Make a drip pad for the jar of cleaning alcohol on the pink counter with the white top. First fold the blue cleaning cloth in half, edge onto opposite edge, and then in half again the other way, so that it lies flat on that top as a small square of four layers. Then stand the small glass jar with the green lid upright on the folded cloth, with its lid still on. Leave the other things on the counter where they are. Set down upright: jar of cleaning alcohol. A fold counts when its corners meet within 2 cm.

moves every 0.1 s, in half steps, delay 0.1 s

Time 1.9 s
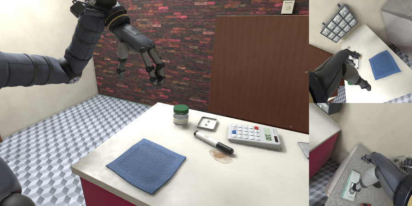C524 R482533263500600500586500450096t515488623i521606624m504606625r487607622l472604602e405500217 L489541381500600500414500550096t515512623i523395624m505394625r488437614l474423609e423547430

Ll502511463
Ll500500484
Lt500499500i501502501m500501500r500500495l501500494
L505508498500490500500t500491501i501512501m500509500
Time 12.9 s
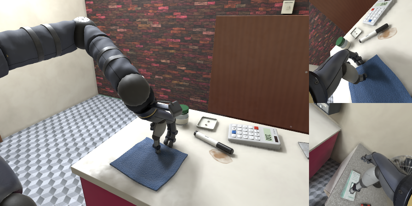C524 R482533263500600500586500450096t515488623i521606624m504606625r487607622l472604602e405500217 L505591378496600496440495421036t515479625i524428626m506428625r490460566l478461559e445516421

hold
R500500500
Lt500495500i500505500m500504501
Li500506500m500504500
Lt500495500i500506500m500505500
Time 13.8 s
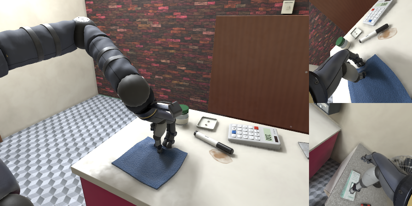C524 R481533263500600500586500450096t515488623i521606624m504606625r487607622l472604602e405500217 L505591378497600496440495420021t515472625i524437626m506436626r490460566l478461559e445515421

Lt500494500i500507500m500506500
Lt501494499i500508499m500506499
L500504500t501493499i500508499m500506499
Lt501493499i500507499m500506499
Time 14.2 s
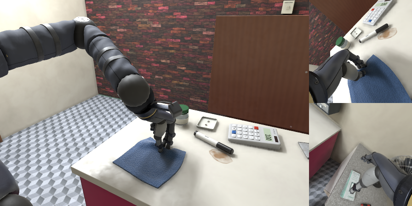C524 R481533263500600500586500450096t515488623i521606624m504606625r487607622l472604602e405500217 L505591378497600496440495421009t515468625i524445626m506442626r490460566l478461559e445515421

L500502500t500498500i499506499
Li499506498m500506499
Lm500506499
Lt500498499m500506499
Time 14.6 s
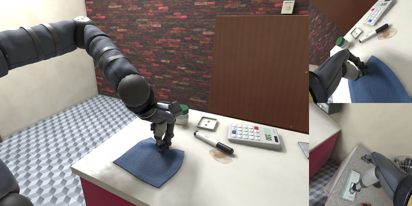C524 R482533263500600500586500450096t515488623i521606624m504606625r487607622l472604602e405500217 L505591378497600496440495420005t515468625i524451625m506446626r490460566l478461559e445515420

Li499502500m500507499
Lt500494499i499499501m500502499
Lt502481495i498505498m499507496r500500499l501500499
Lt503468487i496512494m499512491r500500497l501500497
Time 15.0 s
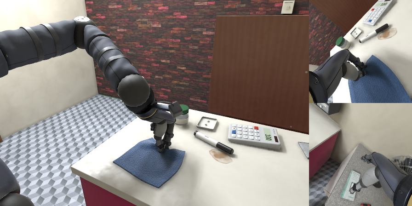C524 R481533263500600500586500450096t515488623i521606624m504606625r487607622l472604602e405500217 L505591378497600496440495420003t515468625i524451625m506449626r490460566l478461559e445515421

Lt505460481i494517492m498518489
L498500499501500498500t505460480r500500497
L494480495504500495500i494514493r500500497l501500498
L488458488511502492500t505460480i494515492l501500498
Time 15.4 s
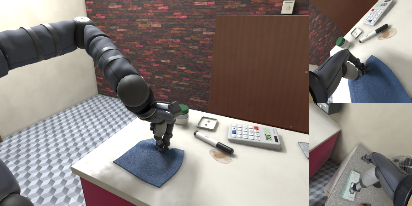C524 R482533263500600500586500450096t515488623i521606624m504606625r487607622l472604602e405500217 L505591378498600496440496420000t514465625i524453624m506451625r490460562l479461557e445515421

L480446477515504487500i494516492m498517490r500500497l500500498
L472450466517504488500r500500497l500500498
L466464459517502488500l500500498e528452465
L464482456517502488500r500499498l500499498e538456454
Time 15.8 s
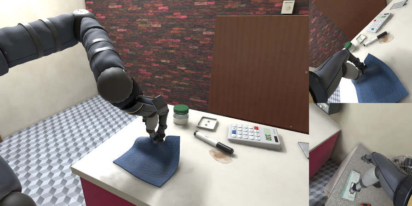C524 R481533263500600500586500450096t515488623i521606624m504606625r487607622l472604602e405500217 L500580372507600507438510422000t514464625i523452625m506450625r490460559l479460554e447510418

L466502459511504492500r500499498l500499498e537464451
L471518464506504496500
L475528473r499499499l500499499
L481530480496502503500
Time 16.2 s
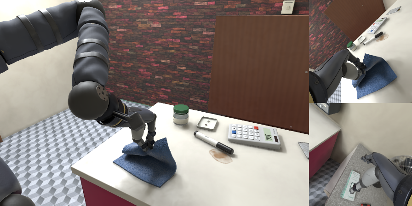C524 R482533263500600500586500450096t515488623i521606624m504606625r487607622l472604602e405500217 L494581364513598515437520425000t515464625i523452625m506450625r490459557l479459552e455502408

L490520489r499499499l500499499
Lr500498499
hold
hold
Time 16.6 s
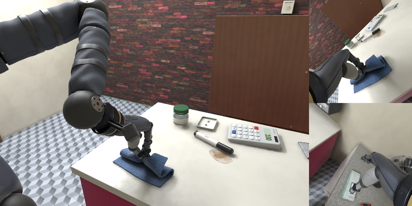C524 R482533263500600500586500450096t515488623i521606624m504606625r487607622l472604602e405500217 L492585362511598513436517425000t515464625i523452625m506450625r490458556l478458551e457502404

hold
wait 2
L509486513504502497500
L520474527504504495500
L527478535500504500500
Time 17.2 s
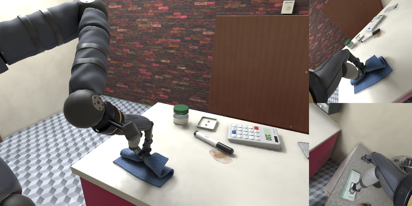C524 R482533263500600500586500450096t515488623i521606624m504606625r487607622l472604602e405500217 L493584363512598514436519425000t515464625i523452625m506450625r490457556l478458551e456502406

L529490536496502503500
L522498528
L511502514
L494500490511500492500
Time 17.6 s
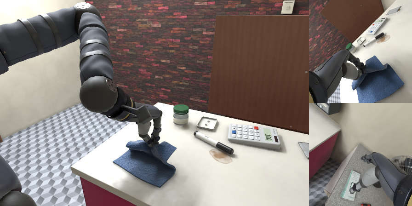C524 R482533263500600500586500450096t515488623i521606624m504606625r487607622l472604602e405500217 L498581370512599513435517426000t515464625i523452625m506450625r490457556l478458551e450506415

L475498468519500485500
L470504461520500481500i494518491
L471512464519500483500e559470402
L476518471516500485500i494518491m498518489e551474403
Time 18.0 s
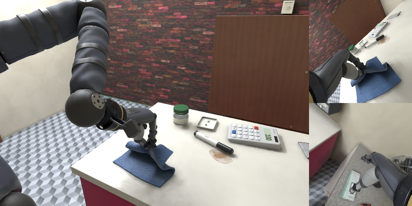C524 R482533263500600500586500450096t515488623i521606624m504606625r487607622l472604602e405500217 L495581366521595523437531429000t515464625i523452625m506450625r490457556l478458551e458501403

L482520478511500490500e540484413
L490514489e521492448
hold
hold
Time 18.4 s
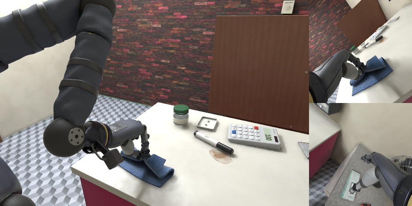C524 R482533262500600500586500450096t515488623i521606624m504606625r487607622l472604602e405500217 L491585361529590532440543432000t515464625i524452625m506450626r490457556l478458551e466497385

hold
hold
L514480509491498509500
L527460522481496515500
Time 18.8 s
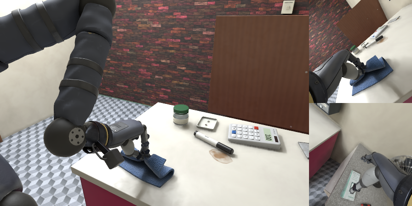C524 R482533263500600500586500450096t515488623i521606624m504606625r487607622l472604602e405500217 L491585362528591531440542432000t515464625i524452625m506450626r490457556l478458551e466497386

L533460538475494519500
L535474548474496521500
L532496544475496519500
L527516535478496518500
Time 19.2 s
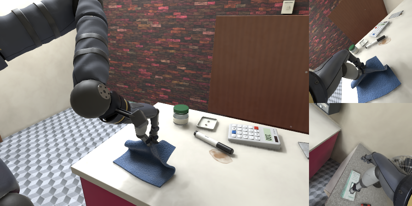C524 R481533263500600500586500450096t515488623i521606624m504606625r487607622l472604602e405500217 L498578368514598516438521425000t515464625i524452625m506450626r490457556l478458551e453497407

L523530527481496515500
L520536523482496514500
L517536524482498514500
L514534522485498513500
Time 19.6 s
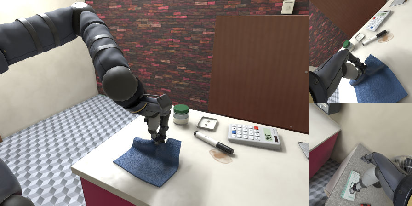C524 R482533262500600500586500450096t515488623i521606624m504606625r487607622l472604602e405500217 L503584374501600501439501421000t514464625i524452625m506450625r490457556l478458551e446507418

L507520512490498506500
L503506504
hold
Lm498518489
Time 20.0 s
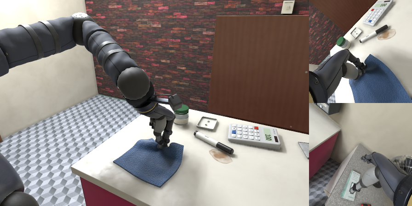C524 R482533263500600500586500450096t515488623i521606624m504606625r487607622l472604602e405500217 L505588377495600492440491421000t514464625i524452625m506450625r490457556l478458551e444513421

hold
hold
L501500503
L505500504t504470487i496511495m499511493r500501501l500501501
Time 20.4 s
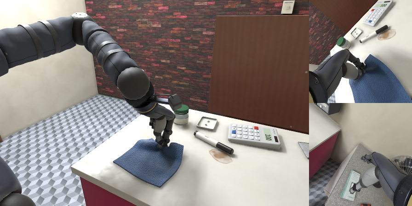C524 R482533263500600500586500450096t515488623i521606624m504606625r487607622l472604602e405500217 L505588377495600493440491421000t514464625i524453625m506450625r490457556l478458551e444512421

L505500507t502492496i500493500m500495498r500501504l501502505
L505500507t501512500i500478501m501484500r500501506l501503506
L509502513t501517500i500476501m501478500r500502508l501501507
L515502520t500519501i499482499m501480501
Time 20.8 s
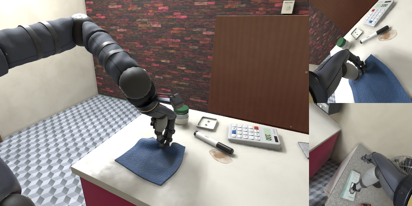C524 R482533263500600500586500450096t515488623i521606624m504606625r487607622l472604602e405500217 L506588378495600493440491421003t515463623i524445625m506444624r490458560l479461555e444513421

L517502524t500509500i499492499m500491500
L516496521t500502500r500500502l500500501
L511466514503500499500t500499500i500500501
L501438503
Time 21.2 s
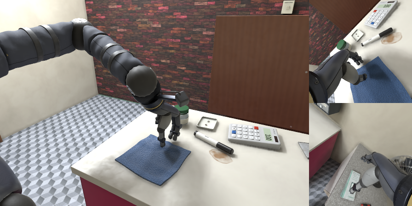C524 R482533263500600500586500450096t515488623i521606624m504606625r487607622l472604602e405500217 L509588383495600493440491421038t515480624i523427625m506427625r490460565l479461559e442517423

L482442478504500497500
L468464460504500497500
L475484468
hold
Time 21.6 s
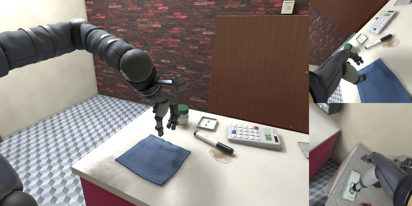C524 R482533263500600500586500450096t515488623i521606624m504606625r487607622l472604602e405500217 L506578380497600495440494421037t515479624i523428626m506427625r490460566l479461559e441515423

L498500499500500500500
hold
L500500500
hold
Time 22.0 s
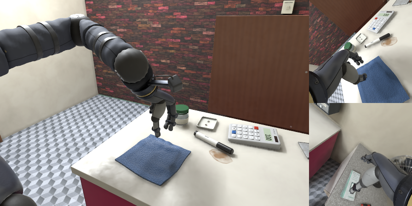C524 R482533263500600500586500450096t515488623i521606624m504606625r487607622l472604602e405500217 L505577378497600496440495420037t515479624i523428626m506427625r490460566l479461559e442513423

hold
L503498495500516500500
L505498489500532500500e489524510
L505500485500538500500e486510511
